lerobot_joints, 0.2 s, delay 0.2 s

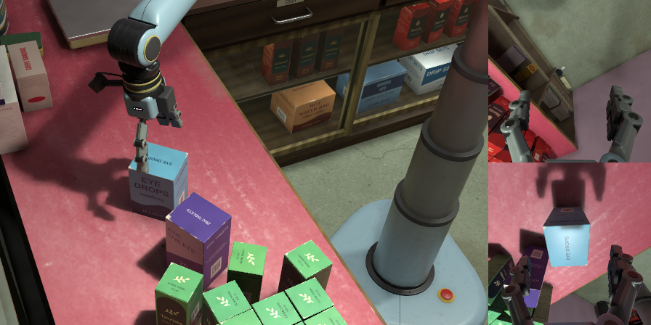R joints 3 51 65 61 -79 -102, 346 -604 160, 2 14 -99, -99 16 1, 104. L joints 48 0 50 0 -98 0, 615 241 264, 0 0 -100, 0 100 0, 104. Torso joints 683. Camera 1183 -370 1047, -68 -6 -73, -15 99 6
{"right_j1.pos": 3.3, "right_j2.pos": 51.2, "right_j3.pos": 64.7, "right_j4.pos": 60.8, "right_j5.pos": -79.5, "right_j6.pos": -102.5, "right_grip.pos": 100, "left_j1.pos": 48.3, "left_j2.pos": 0.0, "left_j3.pos": 49.6, "left_j4.pos": 0.0, "left_j5.pos": -97.9, "left_j6.pos": 0.0, "left_grip.pos": 100, "t1.pos": 682.6}

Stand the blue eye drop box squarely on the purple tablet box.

{"right_j1.pos": 5.9, "right_j2.pos": 47.4, "right_j3.pos": 59.2, "right_j4.pos": 57.4, "right_j5.pos": -77.0, "right_j6.pos": -105.9, "right_grip.pos": 100, "left_j1.pos": 48.3, "left_j2.pos": 0.0, "left_j3.pos": 49.7, "left_j4.pos": 0.0, "left_j5.pos": -97.9, "left_j6.pos": 0.0, "left_grip.pos": 100, "t1.pos": 682.6}
